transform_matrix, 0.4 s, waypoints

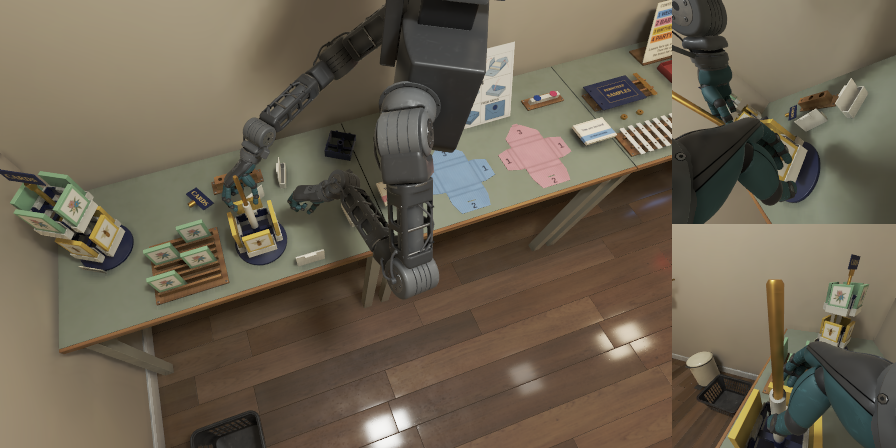R 477 240 254, -27 45 -85, 86 51 0, 49, tips 15 15 125, 24 79 126, 6 78 125, -10 40 65. L 314 176 170, 17 18 -97, -98 12 -15, 24, tips 15 -27 124, 24 -66 126, 6 -66 125, -10 -40 66. Base. Camera 56 804 1311, 11 -46 -88, -98 -21 -1
right matrix: -0.431 0.860 -0.272 0.477 0.730 0.510 0.455 0.240 0.530 -0.003 -0.848 0.254; gripper: 0.049; thumb: 0.015 0.015 0.125; index: 0.024 0.079 0.126; middle: 0.006 0.078 0.125; ring: -0.010 0.040 0.065
left matrix: -0.085 -0.982 0.170 0.314 -0.977 0.116 0.180 0.176 -0.196 -0.151 -0.969 0.170; gripper: 0.024; thumb: 0.015 -0.027 0.124; index: 0.024 -0.066 0.126; middle: 0.006 -0.066 0.125; ring: -0.010 -0.040 0.066
base: 0.000 0.000 0.000

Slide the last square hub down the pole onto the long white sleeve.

right matrix: -0.318 0.927 -0.201 0.488 0.791 0.376 0.482 0.191 0.522 -0.006 -0.853 0.268; thumb: 0.015 0.014 0.125; ring: -0.010 0.040 0.066
left matrix: -0.084 -0.982 0.169 0.314 -0.977 0.115 0.181 0.176 -0.197 -0.150 -0.969 0.170; index: 0.024 -0.067 0.126
